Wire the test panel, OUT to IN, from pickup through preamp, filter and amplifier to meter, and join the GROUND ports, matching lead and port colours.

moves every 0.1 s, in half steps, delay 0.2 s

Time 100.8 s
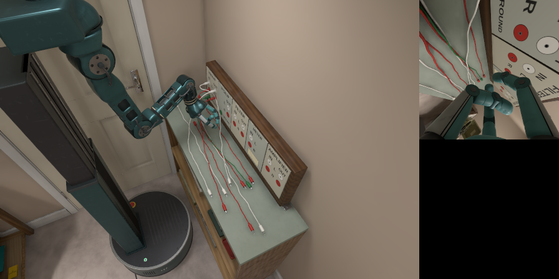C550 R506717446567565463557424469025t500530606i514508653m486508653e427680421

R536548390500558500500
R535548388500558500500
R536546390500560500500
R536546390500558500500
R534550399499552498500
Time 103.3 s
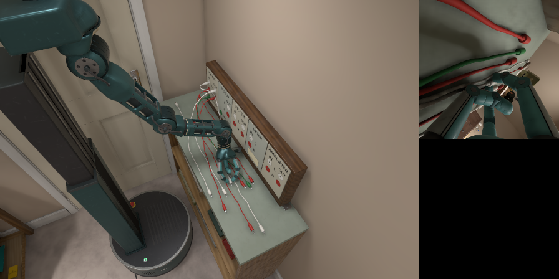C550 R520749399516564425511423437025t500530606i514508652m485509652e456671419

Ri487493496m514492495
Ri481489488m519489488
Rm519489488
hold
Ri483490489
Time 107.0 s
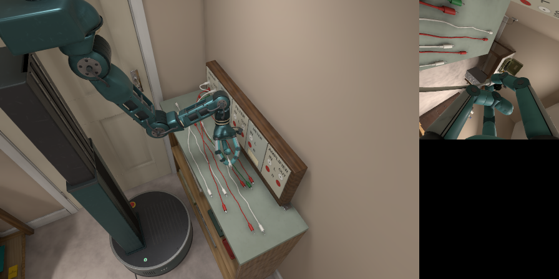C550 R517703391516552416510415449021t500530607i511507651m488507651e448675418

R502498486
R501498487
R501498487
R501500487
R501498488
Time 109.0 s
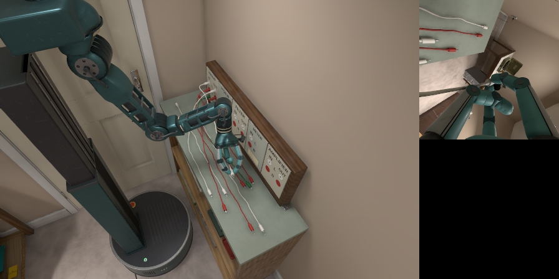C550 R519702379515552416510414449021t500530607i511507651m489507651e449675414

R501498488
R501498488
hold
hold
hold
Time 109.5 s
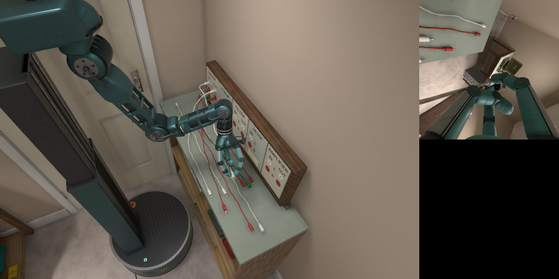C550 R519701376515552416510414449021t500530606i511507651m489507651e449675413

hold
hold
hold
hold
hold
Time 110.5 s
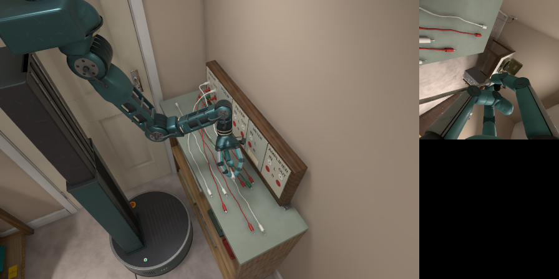C550 R519705378516553417510415448021t500530606i511507651m489507651e448675413

R501590537510486502500
R502594539510486502500
R502598539512486503500
R502596539512486503500
R502590534510488502500
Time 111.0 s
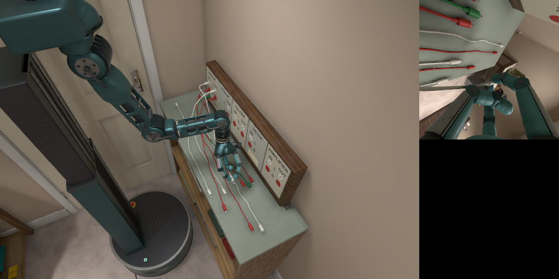C550 R520725386523558422517419444021t500530606i511507651m489507651e444677414

R503580527507490501500
R503562516507494501500
R501546508
R501534502
R498528501
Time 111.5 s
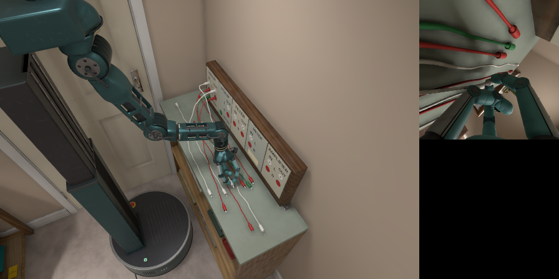C550 R521745393528564428523423440021t500530606i511507651m489507651e446676415

R497516499
hold
hold
Ri501501498m499501498
Ri510506499m490506499
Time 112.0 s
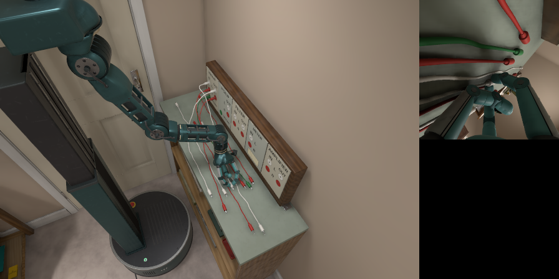C550 R521749393528564429523423440021t500530606i511507651m488507651e448675415

R500504500t500500499i509505498m491505498
Ri511506499m489506499
Ri502501502m499501502
Ri497498503m504498503
Ri494496503m506496503
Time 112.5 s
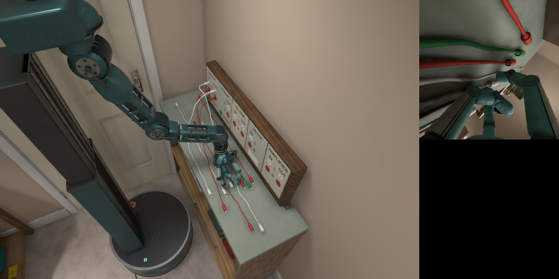C550 R521750393528565429523424440037t500530605i522513649m478513649e448675415

Rt500499501m505497501
hold
Rt500500501
Ri497498499
hold
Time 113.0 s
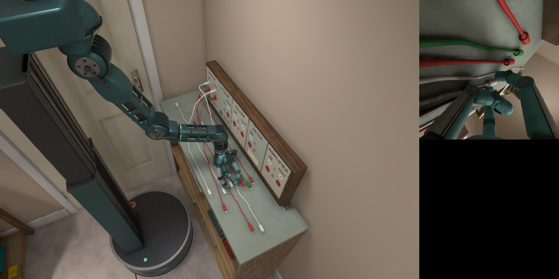C550 R521749393528564429523423440031t500530606i518511653m481511653e448675415

R499502498
R499488498
R502470499500498500500
R513452499500492500500
R527446497500484500500
R552456494500472500500
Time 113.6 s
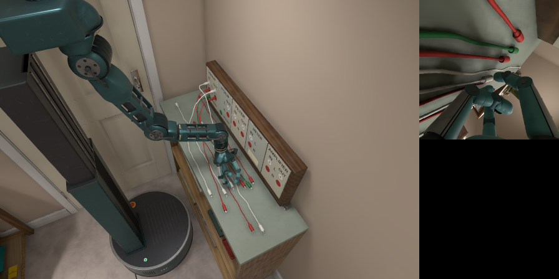C550 R521745393529564429524424440028t500530607i516509652m484509652e447676415

R574474493498462501500
R576496492498462501500
R561510494500468500500
R534522498500482500500
R511528500500492500500
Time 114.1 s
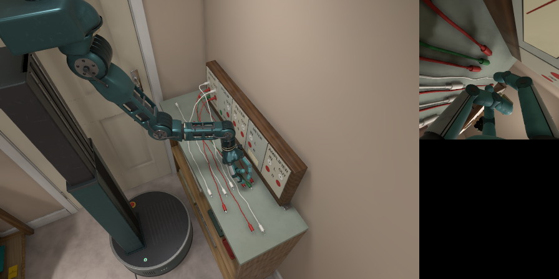C550 R538739392548564440541424450028t500530607i516509652m484509652e453673413

R500520500
hold
hold
hold
R501516502
R499532503501498502500
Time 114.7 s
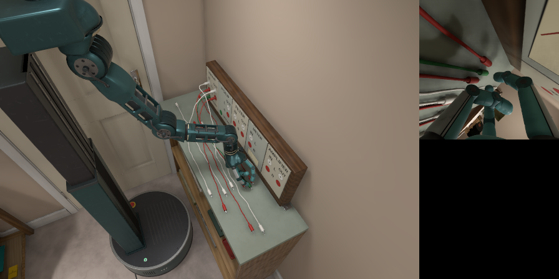C550 R540743392550564442542423451028t500530607i516509652m484509652e456672413

R499536503
R501532502502498499500
R503524501
R498520501i500500501m501499500
R496516500
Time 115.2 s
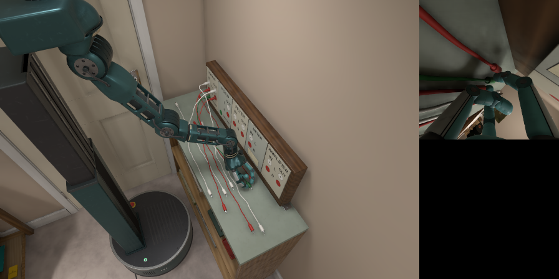C550 R540750392551565443543424452027t500530607i515509652m484509652e460669413

Ri500500502m503498500
Ri501501502m504498500
Rm505497500
Ri502501502
R497518499i490494499m512493498
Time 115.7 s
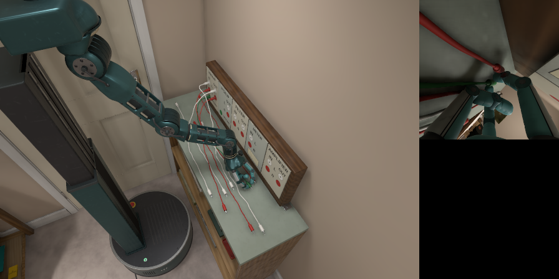C550 R540749392552564443542423452027t500530606i515509653m484509653e460669413

Ri480489488m520488488
hold
hold
hold
hold
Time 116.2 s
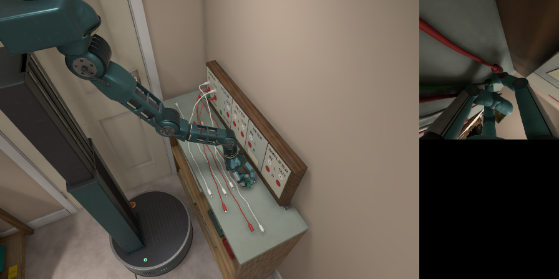C550 R541749392552563443541422452022t500530607i511507652m487508653e460669414

hold
hold
hold
hold
hold
Rt500500499i505503500m501500500
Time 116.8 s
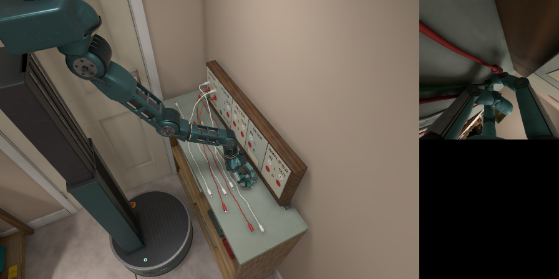C550 R541749392552563443541422452022t500530607i511506651m487507652e460669413

Ri508504500
Ri510506499
Ri508505499
Rt500500501i500500501m503498500
Ri495497501m504498500
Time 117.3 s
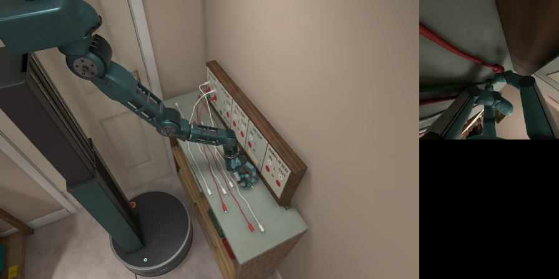C550 R541749393552563443542423453028t500530606i519511650m486508652e461669414

Rm505497500
Rm506497500
Ri498499500m506496500
Rm506496499
Rm506496498
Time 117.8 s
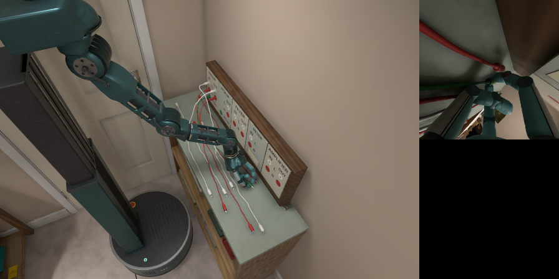C550 R541749393552563443542422453025t500530607i515509651m487507653e461669414

Rm506497496
Ri490494500m504498498
Ri481489488m518490488
Ri481489487m520489487
hold
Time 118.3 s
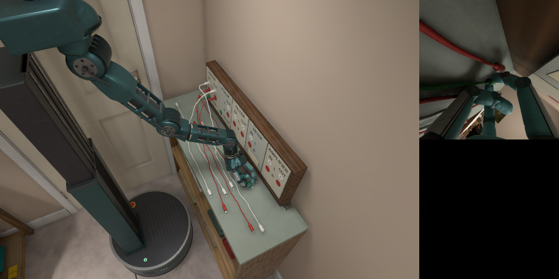C550 R541749392552563443542422453023t500530607i513507652m487507652e461669414

Rm519489488
hold
hold
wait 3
R491514500
R491510500
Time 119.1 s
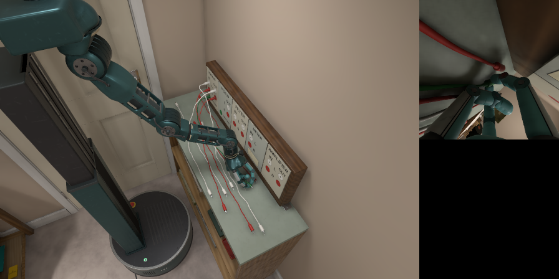C550 R541749392552563443542423453021t500530607i511506650m487507651e461669413

R491504500
R489498500t500500499
R488482499i484491490
R482462499501500502500
R462448508500494500500
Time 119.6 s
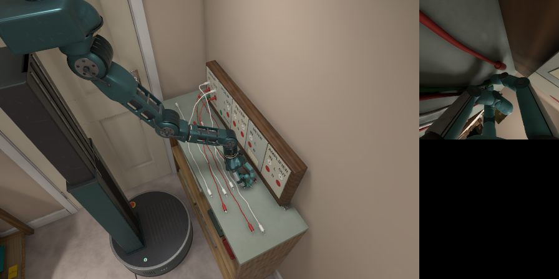C550 R540749392551565443543424452021t500530606i510506650m488507651e459670413

R436448522500486500500
R426458560500472500500
R431470595500458500500
R435480619498450501500
R438484625497448499500
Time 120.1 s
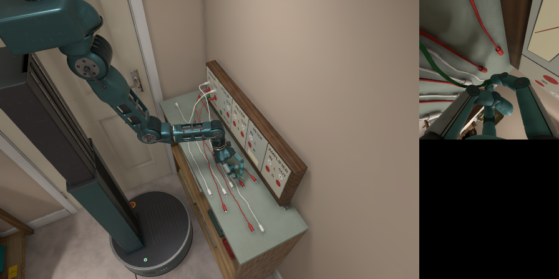C550 R526737403560566454552424460021t500530606i510506650m488507651e435679414

R441484623499448498500
R440484619500448500500
R442482618501450502500
R442482620501450502500
R448482624502448499500
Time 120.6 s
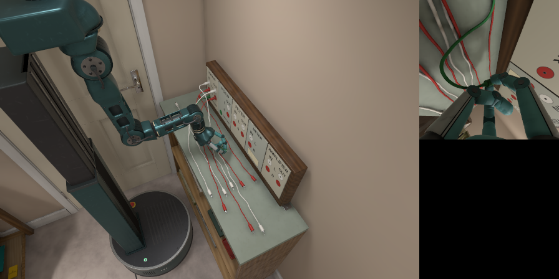C550 R512733432574565481563424485020t500530606i510506650m488507651e421682413

R455484628502448499500
R468484629500450500500
R481484629501450502500
R495492621501456502500
R507502604501464502500
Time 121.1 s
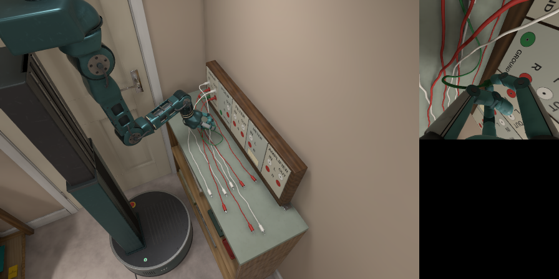C550 R500728465575565515564424513021t500530606i510506650m488507651e419682414

R517514571500478500500
R520522539502488499500
R515518513
hold
hold
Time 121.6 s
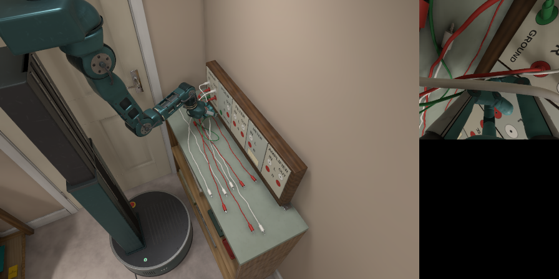C550 R503731485569565532559424527021t500530606i510506650m488507651e428680424

hold
R500500500
hold
hold
R503500503501502497500
R507498506504502494500
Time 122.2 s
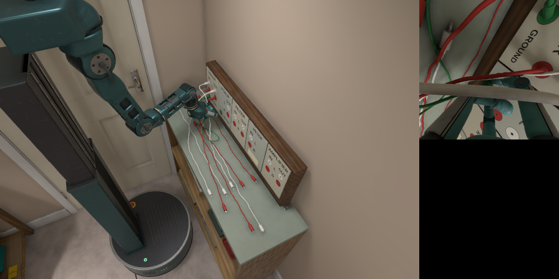C550 R503731485569565532559424527021t500530606i510506650m488507651e428680424

R510498507502502495500
R510500507
R511500506
R508502503
R507500501
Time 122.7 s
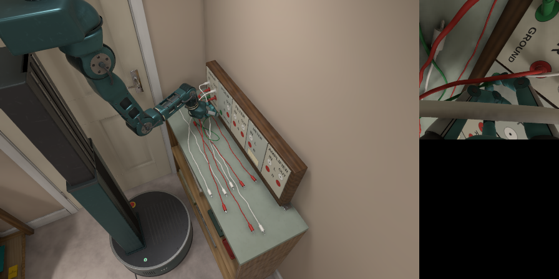C550 R505731487571563531557422525021t500530606i510506650m488507651e429679425

R505498502
hold
hold
hold
hold
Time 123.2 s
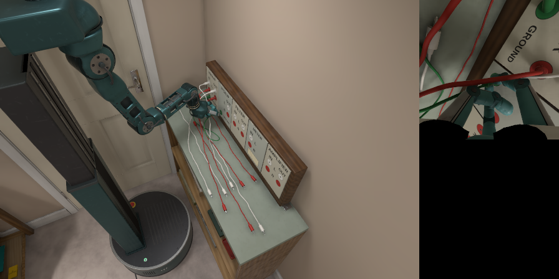C550 R506731487571563531557422525021t500530606i510506650m488507651e430679426

R508500503
R514500507
R517500508
R514500507
R511500506
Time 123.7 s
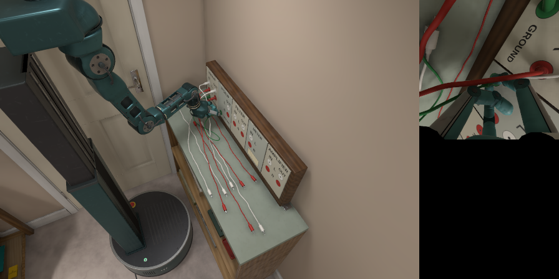C550 R507731487571563531557422525020t500530606i510506650m488507651e430679427

hold
R506500504
R503500503
hold
hold
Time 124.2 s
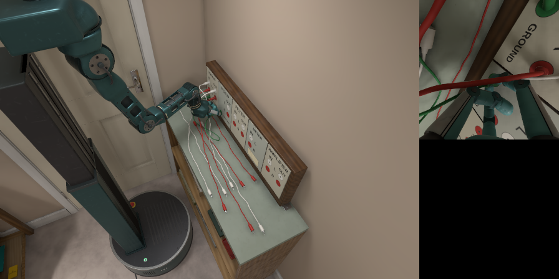C550 R508731488571563531557422525020t500530606i510506649m488507651e431679427

hold
Rt500500499i501500498m501500498
Ri509505498m490506499
Ri509505498m491505498
Rt500500501i510506498m489506499
R499502498i504502503m498501502
